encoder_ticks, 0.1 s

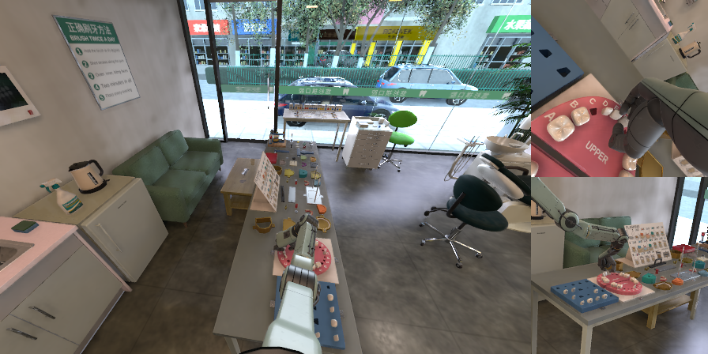R joints 13 40 40 29 -82 -116, 698 -59 32, 18 -15 -97, -6 98 -16, 10, tips 22 35 128, 24 76 128, 8 53 89, -13 48 80. Torso joints 819. Base. Head 5 36. Camera 115 8 939, 81 7 -59, 8 -100 0
2200,2506,2504,2382,1117,731,10,22,35,128,24,76,128,8,53,89,-13,48,80,819,0,0,2048,2103,2456

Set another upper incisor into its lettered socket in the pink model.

2202,2481,2566,2377,1085,747,14,22,34,128,22,82,133,8,53,90,-13,48,80,819,0,0,2048,2103,2456
